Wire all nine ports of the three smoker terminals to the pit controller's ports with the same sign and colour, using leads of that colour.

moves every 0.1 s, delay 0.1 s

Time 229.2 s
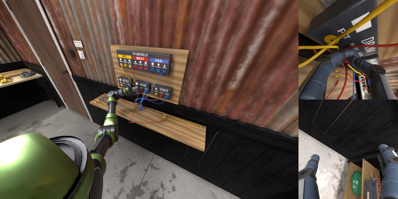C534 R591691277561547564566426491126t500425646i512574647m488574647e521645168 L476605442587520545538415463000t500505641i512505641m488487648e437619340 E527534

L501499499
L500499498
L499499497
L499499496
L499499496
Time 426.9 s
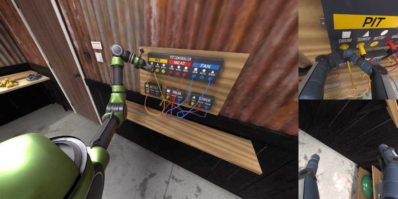C535 R590691276561547564566426491126t500425646i512574647m488574647e520644167 L495552426560556557572493431003t500512643i512500642m488484647e451590354 E527534

L471490470505493492500t500503502i500488504m500501500
L475499476507489488500t500503501i500492502m500502500
L479506482509487485500i500496501
L480509485510486484500
L480509486510486484500i500499501
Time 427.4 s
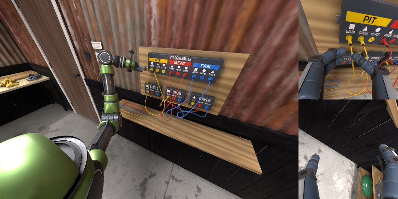C534 R590691276561547564566426491126t500425646i512574647m488574647e521644167 L483550416558539571580486442014t500516645i512486646m488484646e441607347 E527534

L480509485510487484500
L480510485510486484500
L479513486510486485500
L476520486509483487500
L472528486506481490500
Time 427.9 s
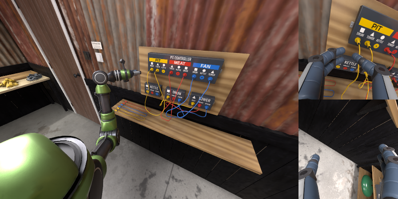C534 R590691276561547564566426491126t500425646i512574647m488574647e521644167 L473555411547515587587475457015t500517645i512485647m488484646e439628333 E527534

L469539487501480496500
L468547489496479501500
L469552492492480506500
L472553494490481509500
L473553495489482511500
